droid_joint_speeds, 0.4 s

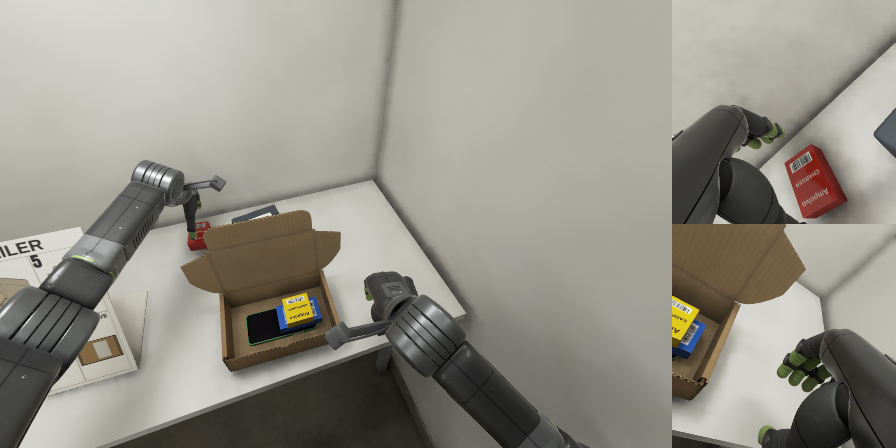R joints 6 21 -36 136 -8 -93 40, 357 -119 121, 14 0 -99, 99 1 14, 49, tips 15 15 124, 21 79 125, 4 79 125, -12 79 121, -28 82 109. L joints 58 20 -44 48 27 -59 24, 682 277 91, -1 9 -100, -99 -11 0, 96, tips 15 10 123, 21 -101 126, 4 -105 125, -12 -105 122, -28 -104 103. Torso joints 387. Base. Head -7 46. Camera 72 -9 660, 69 -8 -72, -12 -99 0

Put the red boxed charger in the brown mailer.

[0.00, 0.00, 0.00, 0.00, 0.00, 0.00, 0.00, 0.48, 0.000, 0.000, 0.000, 0.000, 0.000, 0.000, 0.000, 0.000, 0.000, 0.000, 0.000, 0.000, 0.000, 0.000, 0.000, 0.06, -0.24, 0.00, -0.66, 0.00, 0.45, -0.16, 0.00, 0.000, 0.000, 0.000, 0.000, 0.000, 0.000, 0.000, 0.000, 0.000, 0.000, 0.000, 0.000, 0.000, 0.000, 0.000, 0.000, 0.000, 0.000, 0.000, 0.00, 0.00]
